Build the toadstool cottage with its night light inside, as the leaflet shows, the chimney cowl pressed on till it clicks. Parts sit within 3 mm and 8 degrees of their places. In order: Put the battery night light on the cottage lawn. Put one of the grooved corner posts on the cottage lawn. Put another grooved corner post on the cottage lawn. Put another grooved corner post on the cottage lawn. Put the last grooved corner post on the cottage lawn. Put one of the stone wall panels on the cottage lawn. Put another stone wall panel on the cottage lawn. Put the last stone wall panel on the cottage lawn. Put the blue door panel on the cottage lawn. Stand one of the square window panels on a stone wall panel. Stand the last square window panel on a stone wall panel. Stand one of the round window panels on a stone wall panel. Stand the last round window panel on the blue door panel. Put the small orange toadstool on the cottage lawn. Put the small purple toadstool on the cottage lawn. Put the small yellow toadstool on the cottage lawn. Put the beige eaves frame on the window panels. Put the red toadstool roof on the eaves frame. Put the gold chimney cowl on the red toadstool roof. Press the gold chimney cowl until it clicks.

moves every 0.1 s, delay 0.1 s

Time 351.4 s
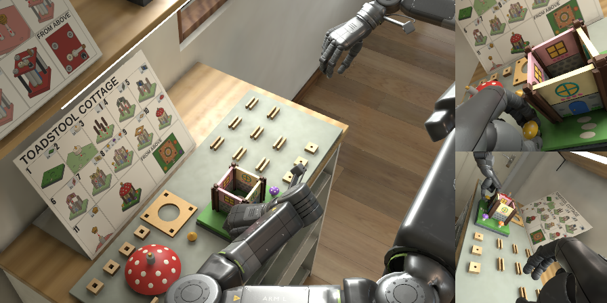C549 R568743528474595483420469449032t515524624i524571625m507570625r490541566l478539559e664706513 L509776426497600508597505475009t515463623i523439625m506439624r490459560l479460555e487722353

hold
L500501499
hold
hold
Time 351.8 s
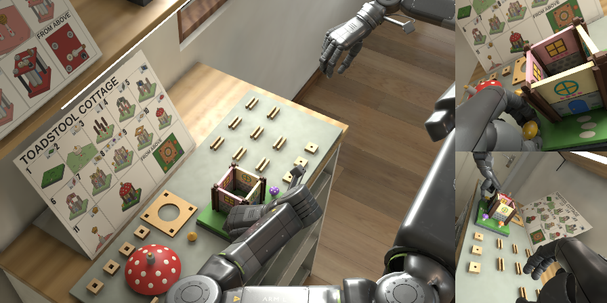C549 R568743528474595483420469449032t515524624i524571625m507570625r490541566l478539559e664706513 L509777426498600508597505475009t515463623i523439625m506439624r490459560l479460555e487722353

hold
Lt500504501i500496501m500496501r500500501
Lt500522504i501480504m500479504r500500502l500500502
Lt500538502i501462501m500465503l500500503
Lt500542500i500462498m500462500r500500502l500500503
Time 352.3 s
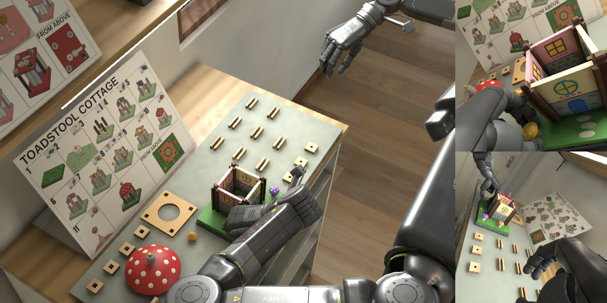C549 R568743528474595483420469449032t515524624i524571625m507570625r490541566l478539559e664706513 L509776426497600509597505475031t515473626i524426628m506428627r490459562l478460556e487722353

Lt500531496m500469497r500500502
Lm500483497r500500502l500500501
Lm500495498r500500502l500500501
Lm500501500
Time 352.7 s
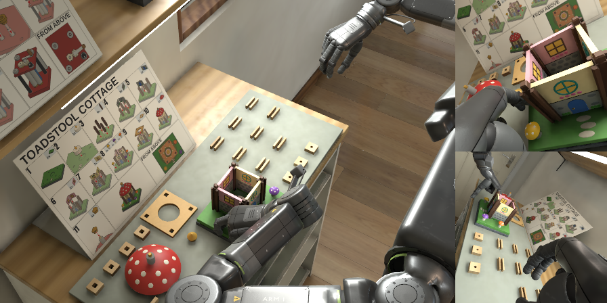C549 R568743528474595483420469449032t515524624i524571625m507570625r490541566l478539559e664706513 L509777426498600508597505475096t515511623i524395624m506392625r490459564l478460558e487722353

Lr500501501
Lr500501501l501501501
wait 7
L500499499
L500498499
L500496499
L500491499
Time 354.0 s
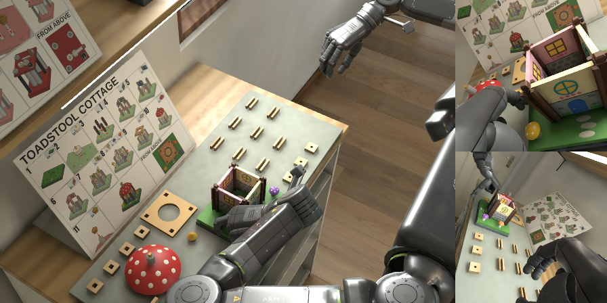C549 R568743528474595483420469449032t515524624i524571625m507570625r490541566l478539559e664706513 L509776426498600508597505475096t515512623i524395624m506394625r490460566l479461560e487722353

L500485499
L498477499
L497471500e497481501
L492471503500501500500
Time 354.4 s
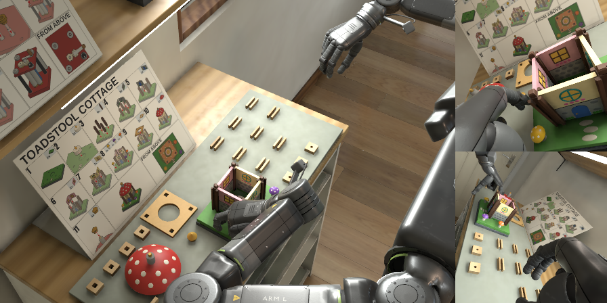C549 R568743528474595483420469449032t515524624i524571625m507570625r490541566l478539559e664706513 L509769426497600509597505475096t515512623i524395624m506394625r490460566l479461560e486718353

L484476507499503500500
L475484510498505500500
L468492513498507500500
L463498516498508501500
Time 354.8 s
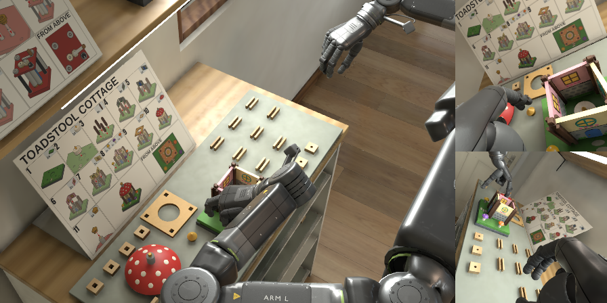C549 R568743528474595483420469449032t515524624i524571625m507570625r490541566l478539559e664706513 L502761429498600507595504470096t515512623i524395624m506394625r490460566l479461560e485712350

L461502517498509501500e500495496
L459505518498509501500e500495498
L459506518498509501500
L459507518498509501500
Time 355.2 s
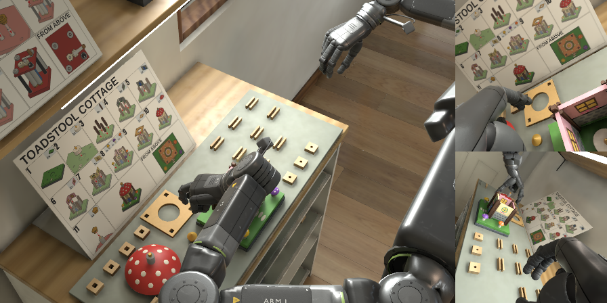C549 R568743528474595483420469449032t515524624i524571625m507570625r490541566l478539559e664706513 L485762437498600503591503458096t515512623i524395624m506394625r490460566l479461560e485710348

L461508517498508501500
L463510516498508501500
L468514514498507501500
L476519510499505501500
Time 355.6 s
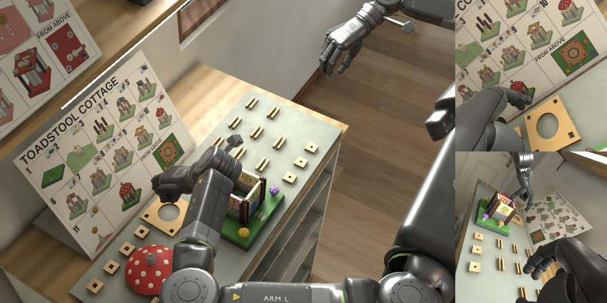C549 R568743528474595483420469449032t515524624i524571625m507570625r490541566l478539559e664706513 L470766444497600499585502448096t515512623i524395624m506394625r490460566l479461560e485712352

L483523507499503501500e501507508
L491523504500502501500
L496522501
L500517499
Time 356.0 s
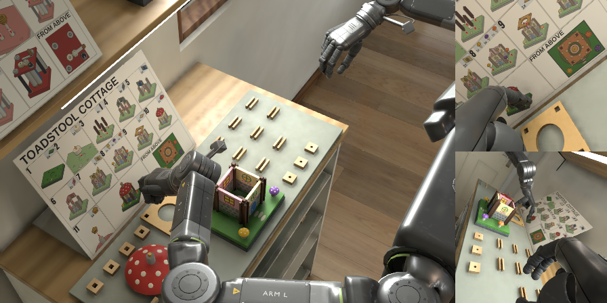C549 R568743528474595483420469449032t515524624i524571625m507570625r490541566l478539559e664706513 L463775447497600498583502444096t515512623i524395624m506394625r490460566l479461560e486716354

L501509498
hold
hold
hold
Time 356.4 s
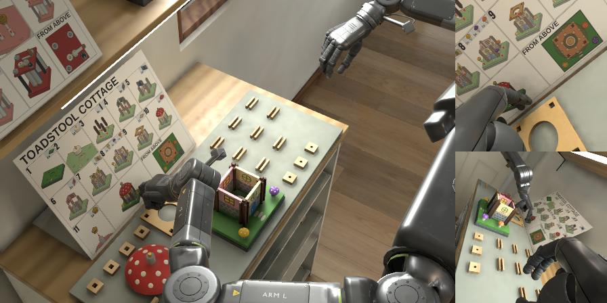C549 R568743528474595483420469449032t515524624i524571625m507570625r490541566l478539559e664706513 L463779446496600498583502444096t515512623i524395624m506394625r490460566l479461560e486717354

L500499499
L500502499
L501508499
L501512499
L500511499
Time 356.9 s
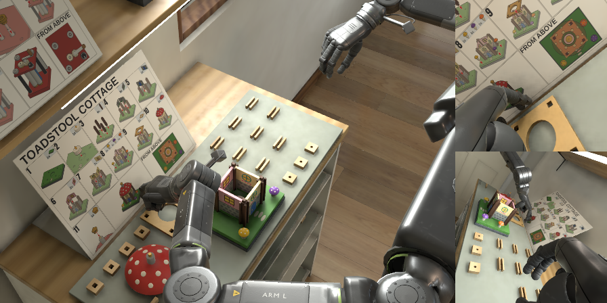C549 R568743528474595483420469449032t515524624i524571625m507570625r490541566l478539559e664706513 L463781447496600498583502444096t515512623i524395624m506394625r490460566l479461560e486718354

L500507499
hold
hold
hold
Lt500492502i500503501m500503500
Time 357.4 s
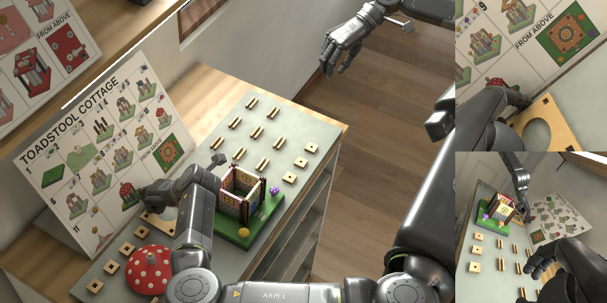C549 R568743528474595483420469449032t515524624i524571625m507570625r490541566l478539559e664706513 L463783447496600499583502444096t515513623i524395624m506394625r490460566l479461560e487720355

Lt500490502i500505501m500506500
hold
L500501498t501497501i500501500m500506500
Lt501494502i500502501m500502501
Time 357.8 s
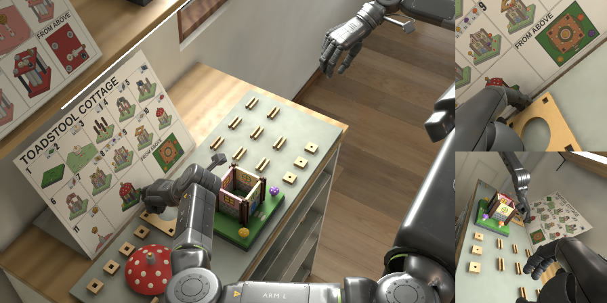C549 R568743528474595483420469449032t515524624i524571625m507570625r490541566l478539559e664706513 L463783447496600499583502444096t514510623i524397625m506397625r490460566l479461560e487720355

Lt501489503i500505502m500504501r500500498l500500498
L500500498t500486503i500506502m500504501r500500497l501500497
L500493498m500505501
L500483499r500500497l501499497
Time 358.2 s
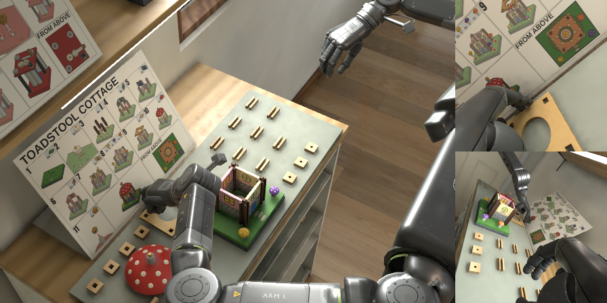C549 R568743528474595483420469449032t515524624i524571625m507570625r490541566l478539559e664706513 L464783446497600498583502444096t515509624i524397625m506397625r490460563l479461557e487720355

L499467499r500500497e498483498
L500455499e497475498
L501447499t500489502r500500497l500500498e497472498
L502448498e498475499
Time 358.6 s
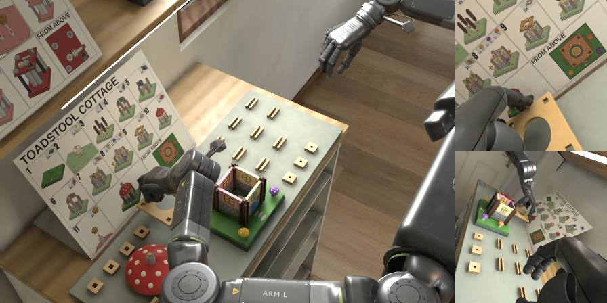C549 R568743528474595483420469449032t515524624i524571625m507570625r490541566l478539559e664706513 L463767447496600499583502444096t514508624i524397625m506397625r490460560l479460555e485711354

L506449499e500476501
L514455500i499506501r500499498l500499498e501477503
L530467501
L544481501500499499500
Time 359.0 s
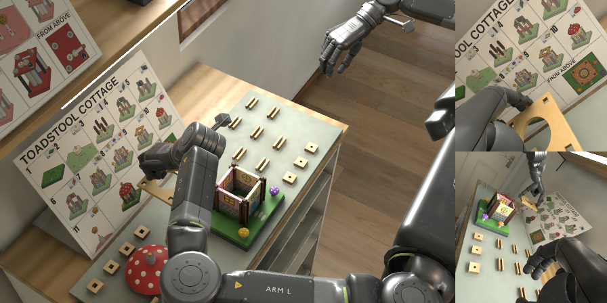C549 R568743528474595483420469449032t515524624i524571625m507570625r490541566l478539559e664706513 L469749447496600499583502444096t514508624i524397625m506397625r490459558l479459552e486703354

L552488502r499499499l500499499
L554491502500499500500
L553493502e504492520
L551495502499499500500r500499499e505492523
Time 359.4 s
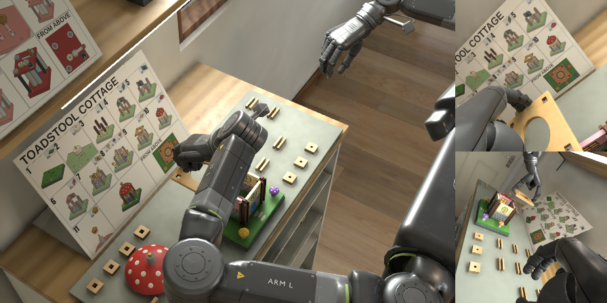C549 R568743528474595483420469449032t515524624i524571625m507570625r490541566l478539559e664706513 L491746448496600499584503445096t514508624i524397625m506397625r490459557l478458551e487700360

L543501501e505497522
L533507501e504503518
L518515500500499499500e502508511
L508517500e501507506
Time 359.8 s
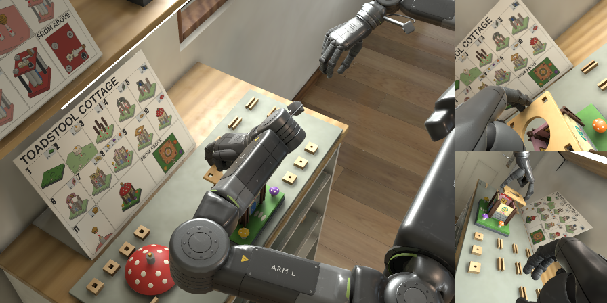C549 R568743528474595483420469449032t515524624i524571625m507570625r490541566l478539559e664706513 L505748449496600498584502446096t514508624i524397625m506397625r490458556l478458551e488700367

L503512499e501505504
L501504499
hold
hold
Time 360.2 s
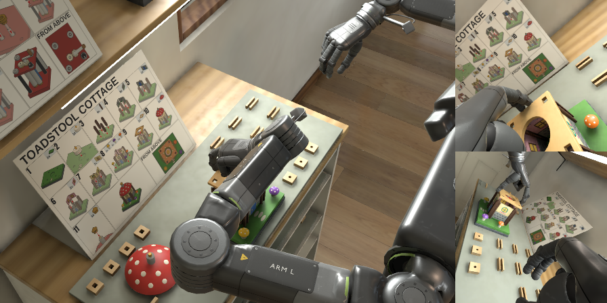C549 R568743528474595483420469449032t515524624i524571625m507570625r490541566l478539559e664706513 L505752449497600498584502446096t514508624i524397625m506397625r490458556l478458551e488702367

hold
L501501499498500502500
L502503499496500503500
L502504499496500503500
L501503498
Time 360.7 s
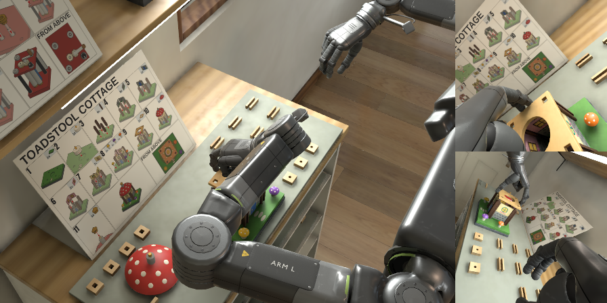C549 R568743528474595483420469449032t515524624i524571625m507570625r490541566l478539559e664706513 L506753449494600494584502446096t514508624i524397625m506397625r490458556l478458551e489702370

L500503498
L500503498i500507502r500499499
L500503499
L501504499
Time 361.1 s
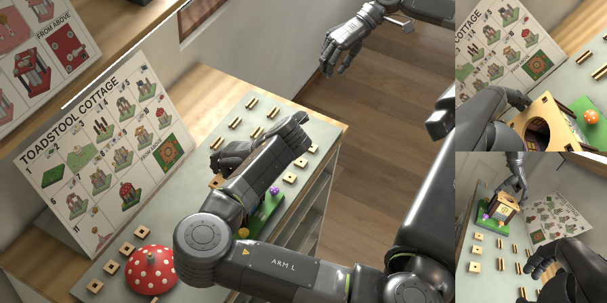C549 R568743528474595483420469449032t515524624i524571625m507570625r490541566l478539559e664706513 L506755449494600494584502446096t514508624i524397625m506397625r490457556l478458551e489702370

L501504499
L500503499
hold
hold
